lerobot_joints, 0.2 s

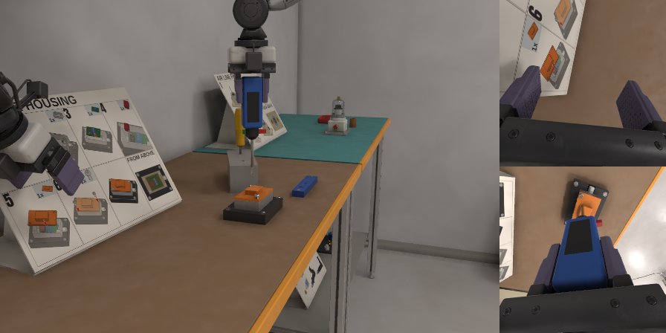R joints 64 56 -112 120 51 -62 -98, 337 -263 252, 1 -1 -100, -8 -100 0, 42. L joints -56 -4 -7 118 -155 33 -54, 106 116 157, 51 -35 -79, -57 -82 0, 94. Torso joints 747. Base. Camera -659 -42 347, 95 -21 -24, -21 -98 -1
{"right_j1.pos": 64.4, "right_j2.pos": 55.9, "right_j3.pos": -112.5, "right_j4.pos": 119.8, "right_j5.pos": 51.1, "right_j6.pos": -62.4, "right_j7.pos": -98.1, "right_grip.pos": 45, "left_j1.pos": -56.5, "left_j2.pos": -3.8, "left_j3.pos": -7.2, "left_j4.pos": 118.0, "left_j5.pos": -155.1, "left_j6.pos": 32.7, "left_j7.pos": -53.8, "left_grip.pos": 100, "t1.pos": 747.0, "forward.pos": 0.0, "left.pos": 0.0, "turn_left.pos": 0.0}

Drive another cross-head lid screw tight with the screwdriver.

{"right_j1.pos": 61.8, "right_j2.pos": 57.9, "right_j3.pos": -113.0, "right_j4.pos": 125.2, "right_j5.pos": 46.5, "right_j6.pos": -64.2, "right_j7.pos": -92.6, "right_grip.pos": 32, "left_j1.pos": -56.4, "left_j2.pos": -3.8, "left_j3.pos": -7.2, "left_j4.pos": 118.0, "left_j5.pos": -155.2, "left_j6.pos": 32.7, "left_j7.pos": -53.8, "left_grip.pos": 100, "t1.pos": 747.1, "forward.pos": 0.0, "left.pos": 0.0, "turn_left.pos": 0.0}
